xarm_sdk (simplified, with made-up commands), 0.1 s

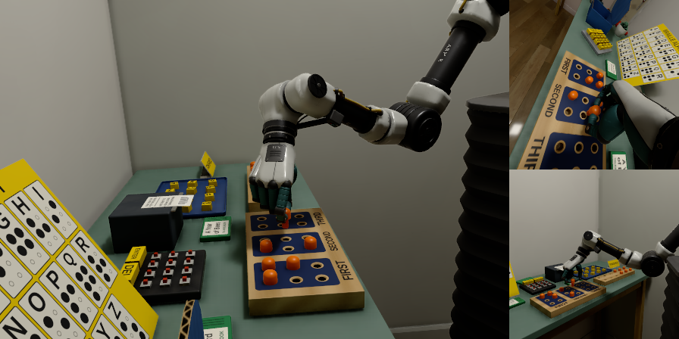R 552 -208 70, 0 0 -100, 71 70 0, 8, tips 18 31 106, 18 62 108, 6 45 64, -10 41 58, -22 41 53. Base. Camera 945 370 365, -49 -83 -27, -85 52 -6
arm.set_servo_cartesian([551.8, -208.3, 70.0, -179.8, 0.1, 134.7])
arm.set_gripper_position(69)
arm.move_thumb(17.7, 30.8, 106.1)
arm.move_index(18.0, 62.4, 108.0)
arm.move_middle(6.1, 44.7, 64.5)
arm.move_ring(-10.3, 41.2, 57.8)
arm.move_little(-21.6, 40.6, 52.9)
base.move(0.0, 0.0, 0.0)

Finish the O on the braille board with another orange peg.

arm.set_servo_cartesian([551.1, -208.1, 65.2, -179.8, 0.1, 134.7])
arm.set_gripper_position(0)
arm.move_thumb(17.7, 31.7, 104.9)
arm.move_index(18.7, 57.8, 106.2)
arm.move_middle(6.1, 44.2, 64.9)
arm.move_ring(-10.0, 41.0, 58.0)
arm.move_little(-21.1, 40.6, 53.0)
base.move(-0.1, 0.0, 0.0)
